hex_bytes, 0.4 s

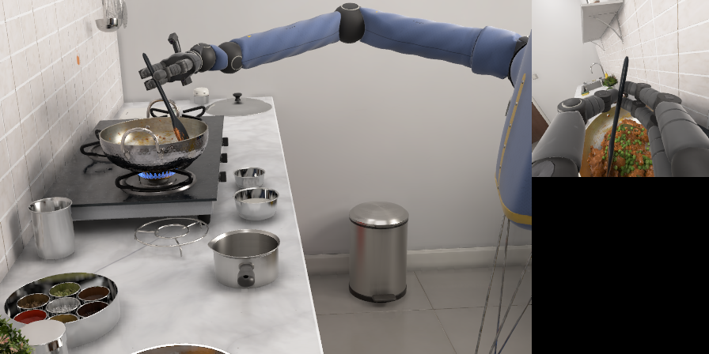R -279 323 1734, -35 1 -94, -89 31 33, 0, tips 0 -13 176, 15 12 178, -15 9 178. Base. Camera 658, -1 32 95, 100 4 0

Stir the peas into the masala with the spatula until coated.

8B0A428E37F48037F4FFF8008008008007F47F580080F803800800800
